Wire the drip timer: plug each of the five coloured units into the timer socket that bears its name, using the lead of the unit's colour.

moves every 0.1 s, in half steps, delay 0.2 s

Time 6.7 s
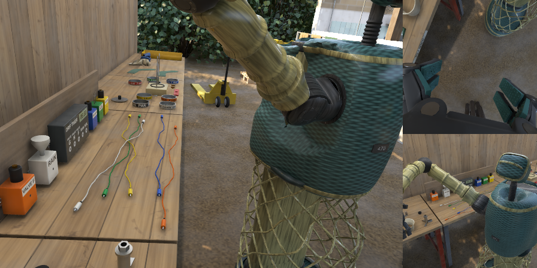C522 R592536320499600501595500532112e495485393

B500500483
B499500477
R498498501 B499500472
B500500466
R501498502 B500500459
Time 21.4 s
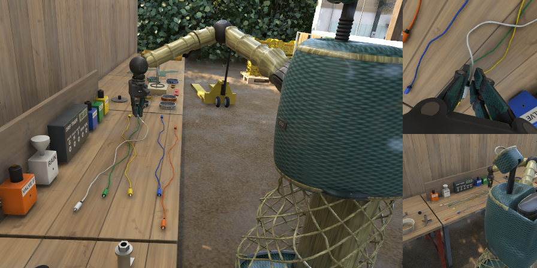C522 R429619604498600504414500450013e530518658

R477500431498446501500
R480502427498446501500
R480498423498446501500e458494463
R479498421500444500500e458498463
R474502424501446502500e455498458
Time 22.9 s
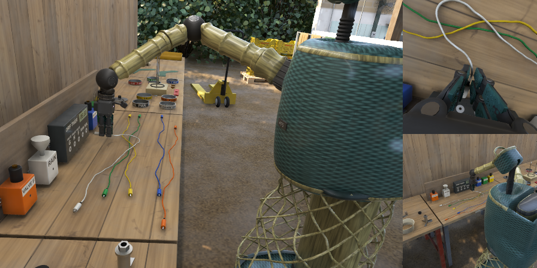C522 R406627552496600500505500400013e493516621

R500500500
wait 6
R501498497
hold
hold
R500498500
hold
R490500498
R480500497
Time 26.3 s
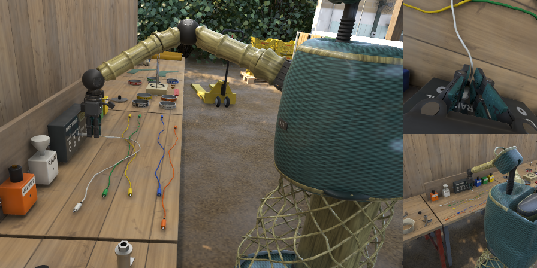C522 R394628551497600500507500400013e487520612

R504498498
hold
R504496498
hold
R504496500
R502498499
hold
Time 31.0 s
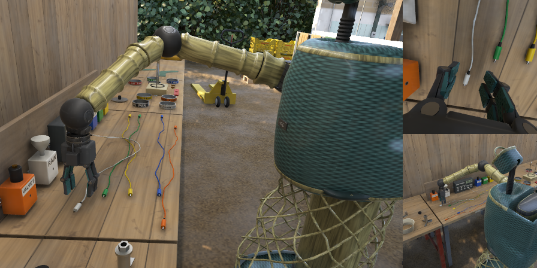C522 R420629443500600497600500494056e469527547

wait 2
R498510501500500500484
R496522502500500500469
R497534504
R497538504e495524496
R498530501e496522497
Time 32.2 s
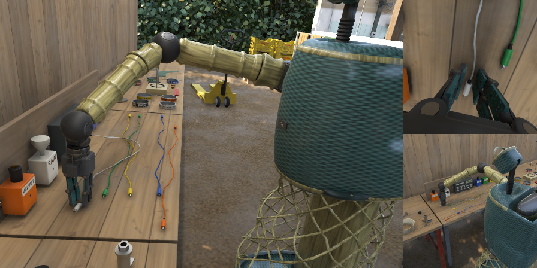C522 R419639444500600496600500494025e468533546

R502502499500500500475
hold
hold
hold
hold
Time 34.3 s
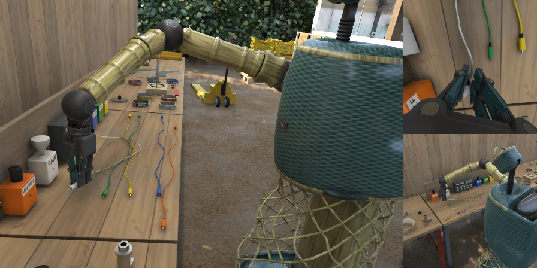C522 R418622450498600497588500453013e471519552

R496492545502558499500e508476525
R495496543501558497500
R492502545499558498500
R489504544500558500500e507482517
R486508543500556500500e504490516
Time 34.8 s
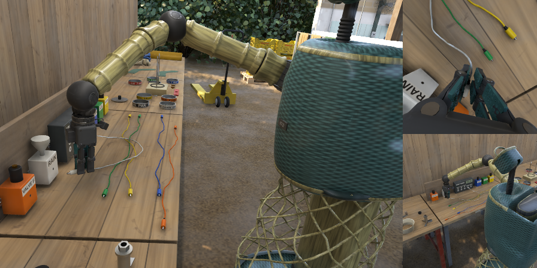C522 R416620462498600499550500413013e474511559

R481516541502550499500e502498512
R471522535502538499500
R465528527500524500500
R465528516
R472524508
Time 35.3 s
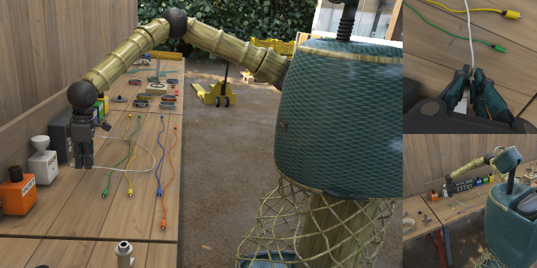C522 R411624473498600500507500400013e474512561

R480514501501500502500
R490508498
R497502499
R500500500
hold
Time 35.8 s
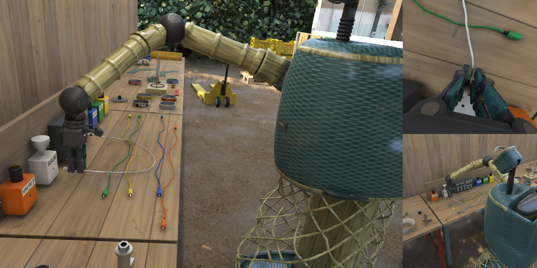C522 R405629474497600500505500400013e472516560

hold
hold
R492500497
R484498495500502500500
R480498492e496514493
R482498491499502503500
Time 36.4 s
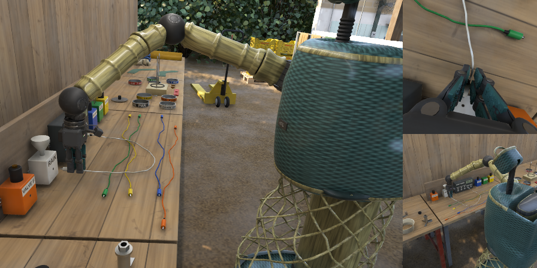C522 R404629474497600500505500400013e472517558

R487500496
R487498498
R488500499
R488500499
R488500499
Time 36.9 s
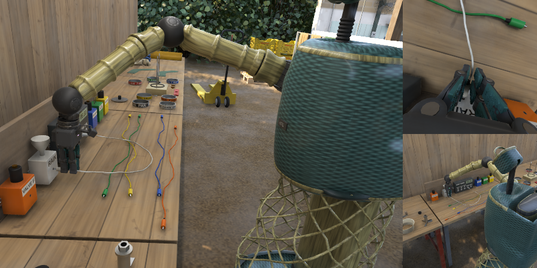C522 R399629472497600500503500400013e471519557

R488500499
R488500499
R484500499
R484500499
R484500499
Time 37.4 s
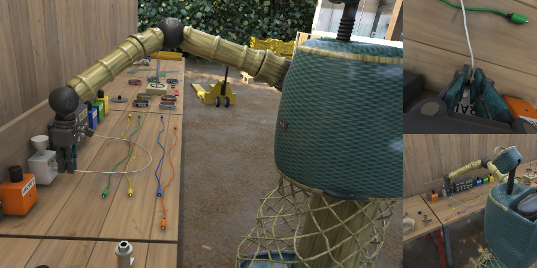C522 R397629472497600500503500400013e471520556

R482500500
R481500499
hold
hold
R489500501
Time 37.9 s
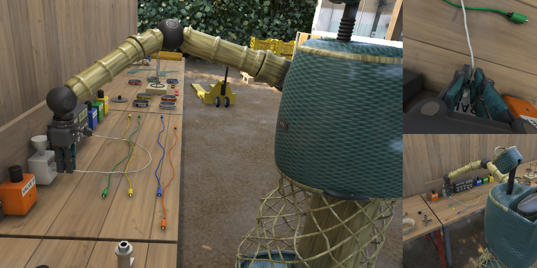C522 R397629472498600500504500400013e471521555

R498498501
R503498501
R506498499
R507498501
hold
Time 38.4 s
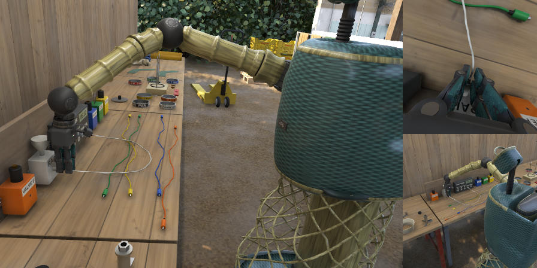C522 R396629472496600499503500400013e471520556

hold
R502498499500500500500
hold
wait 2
R500500500
hold
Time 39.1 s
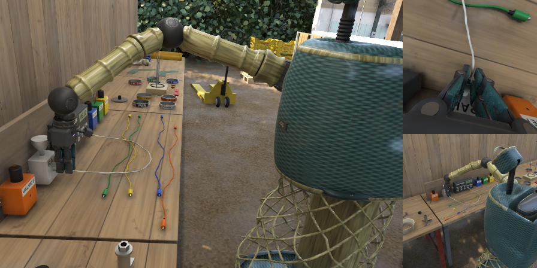C522 R396629472496600500504500400012e471519555

hold
hold
R500500500500500500512
hold
hold
R502498499
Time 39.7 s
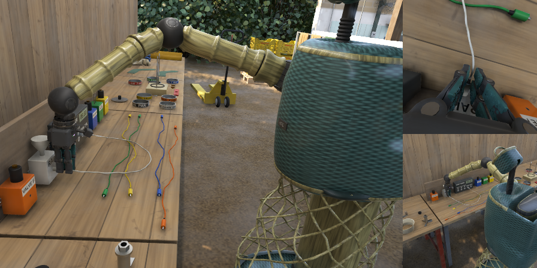C522 R396629472496600500504500400025e471520555

R504494500
R513484500
R527472500502500499500
R536464499
R538462496500496500506
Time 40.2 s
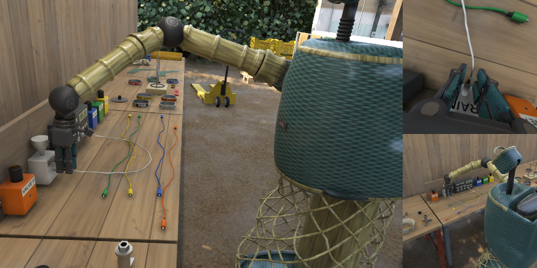C522 R398627472496600500504500400025e472516557

R538470496500482500500e510476524
R536476495500468500510
R535486493500456500500
R534488491500446500507
R532494492500444500500e500506525
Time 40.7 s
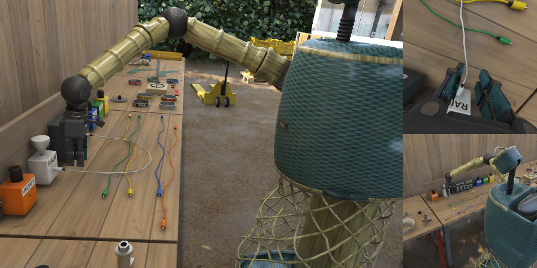C522 R408619472496600500517500401038e474510561

R532498492500442500507e498512526
R532502492500442500500e498514522
R531502491500442500503
R531504491498442501500
R531508491498442501500
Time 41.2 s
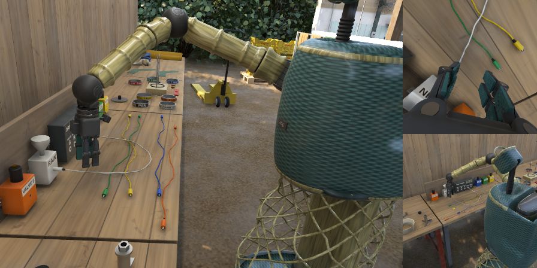C522 R417618470496600497569501428056e475511568

R531510491500442500500e497518515
R531510491500442500500e495524516
R529514491499444498500
R529516491497448499500
R529524491498456501500
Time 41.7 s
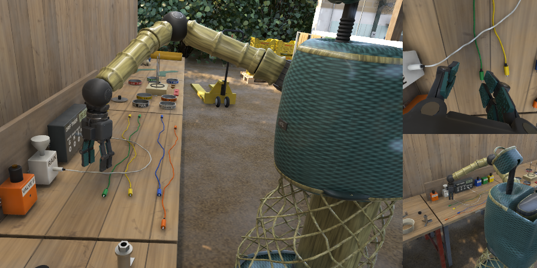C522 R425620467498600495595501470056e474514572

R528528492500468500500e495520503
R520530494500484500500e494522501
R512528496
R506522499
R502512499500500500500
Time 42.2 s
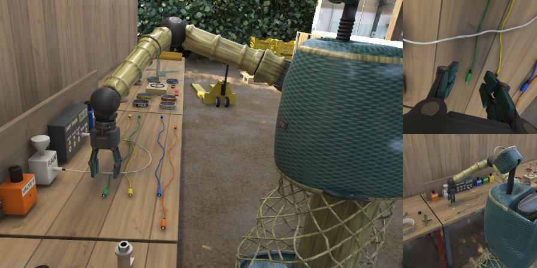C522 R432627465500600493600500505056e473520572

hold
hold
hold
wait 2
R498510501500500500484
R498522501500500500469
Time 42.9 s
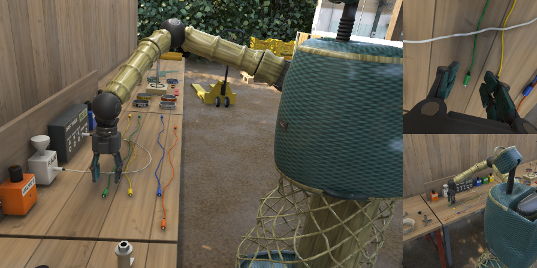C522 R433630465500600493600500505056e472521572

R497532499
R498534501
R498528501e495524498
R500518500e496518502
R500512500e498506496
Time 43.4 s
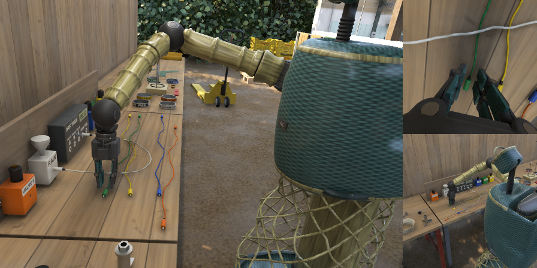C522 R432637466500600493600500506025e471525571

R500506500500498500500
R502504499
R500504500
R500504500500500500475
hold
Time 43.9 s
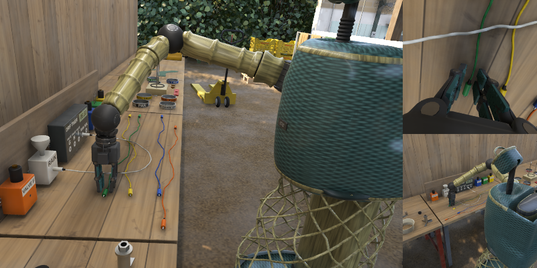C522 R432639466500600493600500506025e471526570

hold
hold
hold
hold
R500486500
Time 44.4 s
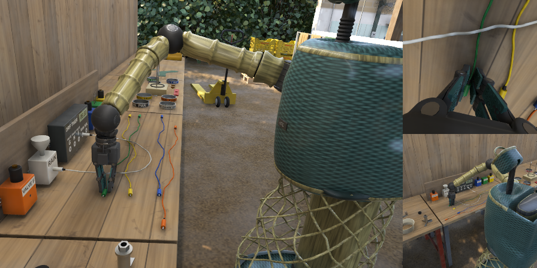C522 R432639466501600493600500506013e471526570

R499468503
R498446514500504500500e510472524
R496432531500510500500e516464539
R490434559500518500500e522464559
R483444581500528500500e526468572
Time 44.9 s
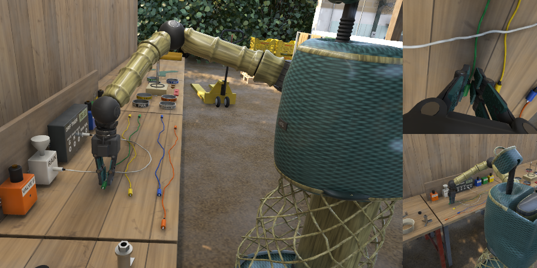C522 R431631468500600493600500504013e472522573

R480462596499542498500e531470576
R481478602501552497500e531474572
R480488601502556499500e530484570
R482496600502556499500
R482500600502556499500
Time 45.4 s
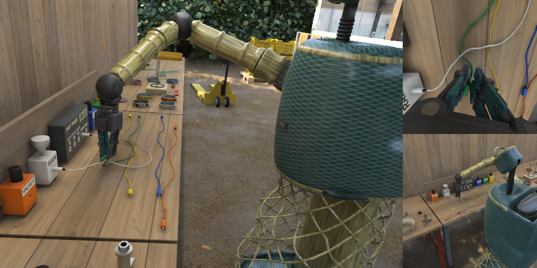C522 R426620492498600493595500468013e480513592

R480498601502556499500e530490559
R481498598502556499500e530496559
R479500599500556500500e531498556
R479500599500556500500e531498551
R482500600502554499500e531496547
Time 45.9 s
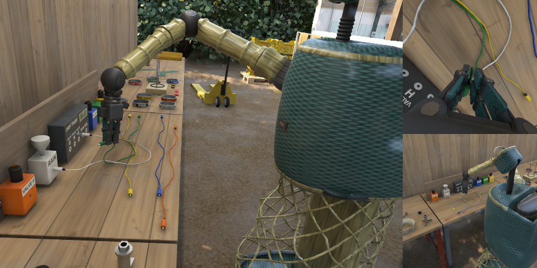C522 R420619523495600496560500420013e490511613

R478500601502554499500e530498545
R475504603502554499500e529502543
R468510603502546499500e524510537
R461516599502534499500e516518530
R456524579500520500500e504522516
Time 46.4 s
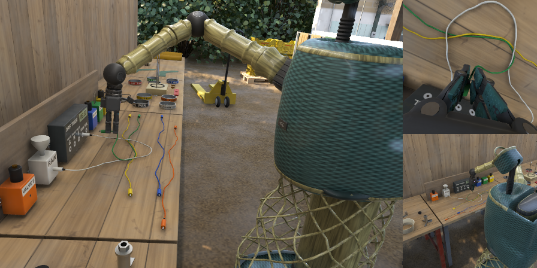C522 R413621551494600499514500401013e498512625

R454528555501510502500e492522502
R462526531e487520493
R472520512
R483512502
R492506497
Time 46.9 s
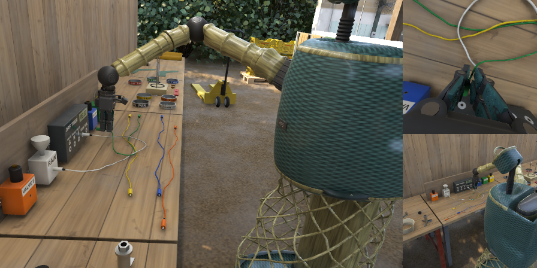C522 R402627565494600500504500400013e496517626

R496502497
hold
hold
hold
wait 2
R493498495
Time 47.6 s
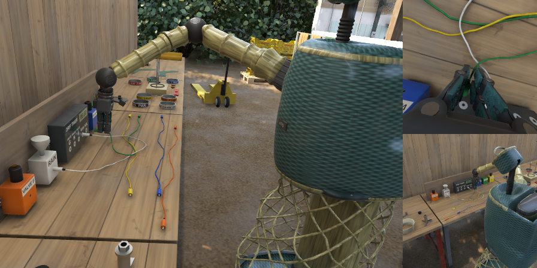C522 R401628565494600500504500400013e496518625

R485498492
R482500491
R482500491501502502500
R484498495
R487498496
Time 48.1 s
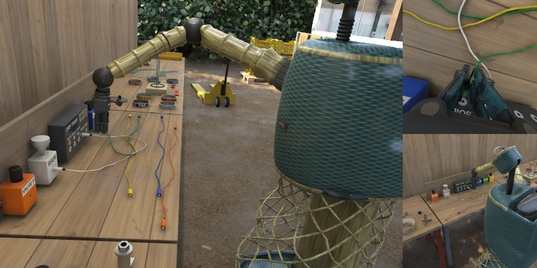C522 R397628563494600500504500400013e493518622

R489498497
R490498498
R491498500
R488498499499500503500
R486498498
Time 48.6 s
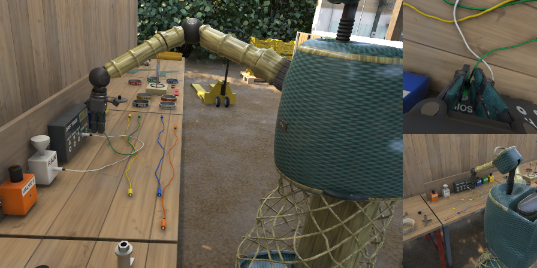C522 R394628563494600500504500400013e491519620

R484498499e495510498
R481498499
R479500499
R482500500500500504500
hold
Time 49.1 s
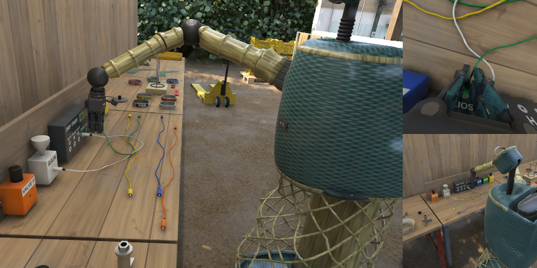C522 R392628563494600500504500400013e491520619

hold
R491498500
R496498500
R500498500
R504498498
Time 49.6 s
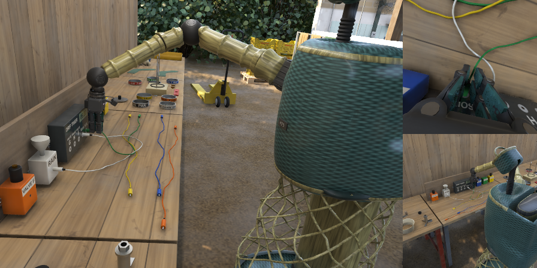C522 R392628563494600500504500400013e491520619

R504498498
hold
hold
R502498499
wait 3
R502498499
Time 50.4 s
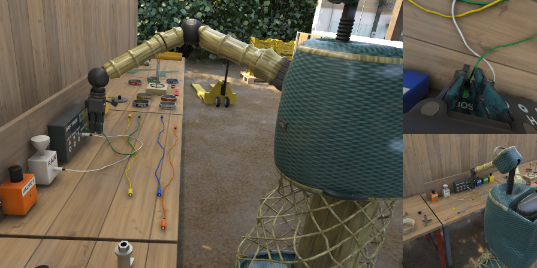C522 R392628563493600500504500400013e491520620

hold
hold
hold
R502498499500500500512
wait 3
R502496499
R512486501
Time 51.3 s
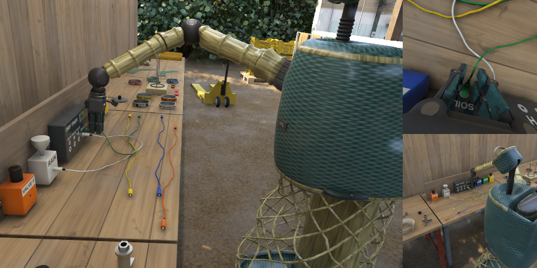C522 R393628563493600500504500400025e491520620

R522470504
R534454514
R542448528500504500523
R545456551499514498500e552482556
R542472573499524498531e552496561
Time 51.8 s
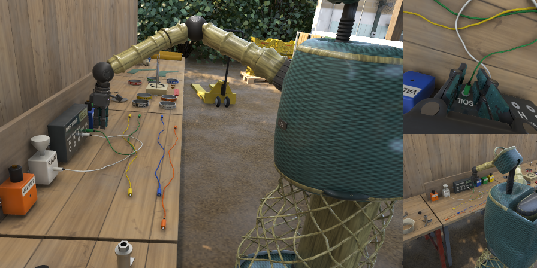C522 R399620567492600500502500400025e498514627

R535488585501538497500e549500556
R529500586501550497500
R524504585501554497500
R523504583499554498500
R522506581499556498500e535510536
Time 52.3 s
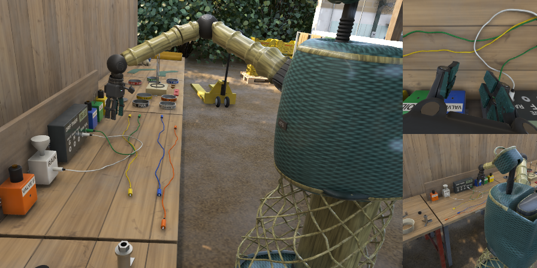C522 R408616589494600502465500406056e511513641

R521506579499556498500e534514534
R521506579501554497500e535512532
R523504578501554497500
R523504578499556498500
R524504580499556498500
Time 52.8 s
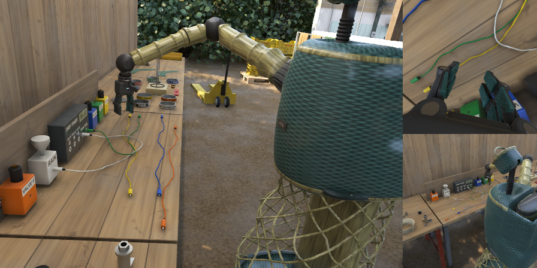C522 R414618612497600504423500437056e521516651

R522508581499556498500e534518530
R520510582499554498500e536522531
R524514585500546500500e535522529
R525516586500538500500e533526528
R521524575500526500500e528526524
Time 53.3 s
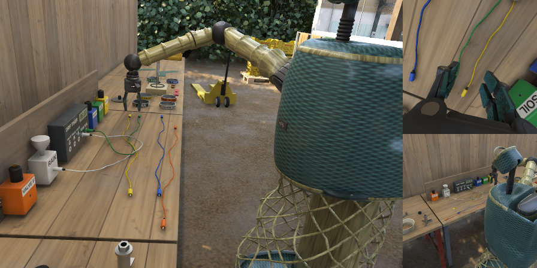C522 R420620635499600503401500483056e531521659

R515528560500514500500e517522516
R510528537e509516509
R507522517e499512503
R504514503e498508501
R503506496
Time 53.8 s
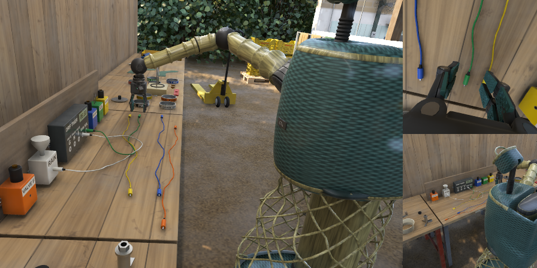C522 R423628650500600502400500496056e536526663

R503498492
hold
hold
hold
hold
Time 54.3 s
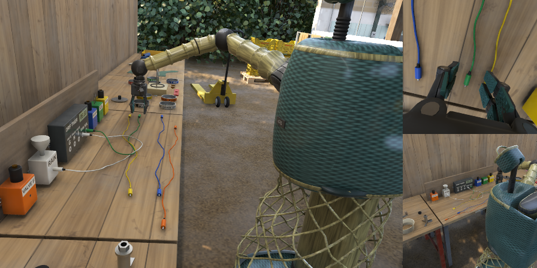C522 R423629651500600503400500496056e536526663

hold
hold
hold
hold
hold
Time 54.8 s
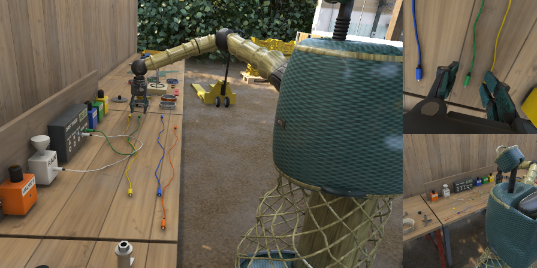C522 R424629650500600503400500496056e536526663

R500504500
hold
hold
R503504501
hold
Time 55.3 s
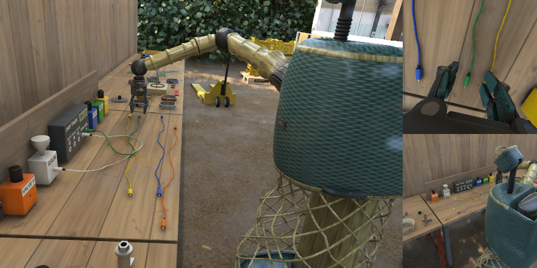C522 R423629650500600503400500496056e536526663

hold
hold
hold
R500500500
hold
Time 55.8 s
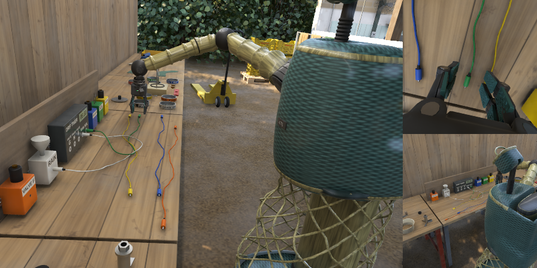C522 R424629650500600503400500496056e535527663

hold
hold
hold
hold
R502494495
hold
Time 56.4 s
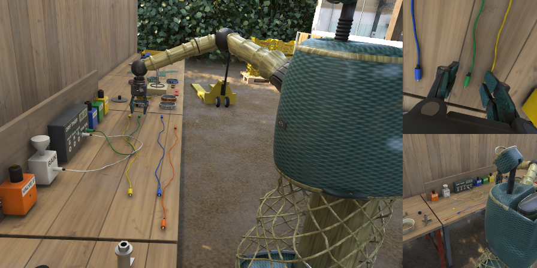C522 R423630650500600503400500496056e535527663

hold
hold
hold
hold
hold
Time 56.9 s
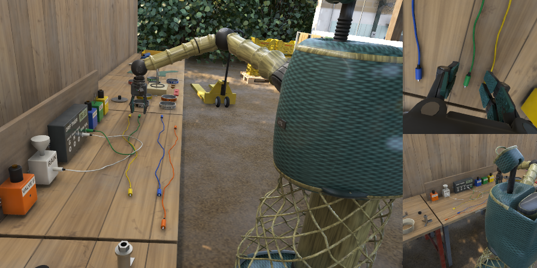C522 R423629650500600503400500496056e536526663

hold
hold
hold
hold
hold
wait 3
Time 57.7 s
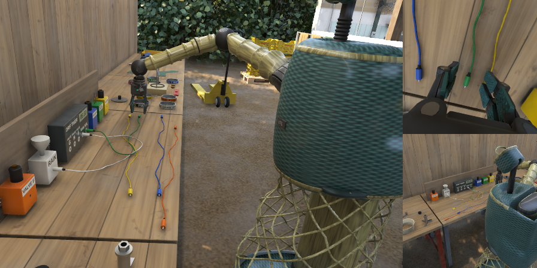C522 R423629650500600503400500496056e536526663

hold
R501502502
hold
R502502499
hold
